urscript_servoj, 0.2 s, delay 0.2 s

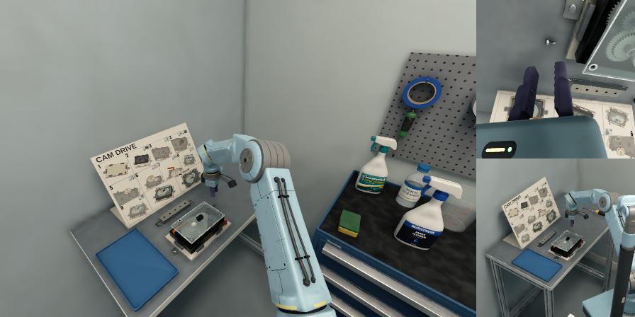R joints 13 53 24 71 -42 71 -59, 693 -5 84, 1 0 -100, -80 60 0, 22. Torso joints 523. Base. Camera 22 152 682, 79 -31 -53, -37 -93 0
servoj([0.2290, 0.9169, 0.4264, 1.2436, -0.7245, 1.2400, -1.0333])
rq_move(176)
set_torso([0.523])
set_base([0.000, 0.000, 0.0000])

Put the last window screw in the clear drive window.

servoj([0.3034, 0.9469, 0.5481, 1.1969, -0.8029, 1.3168, -1.5424])
rq_move(187)
set_base([0.000, 0.000, 0.0004])
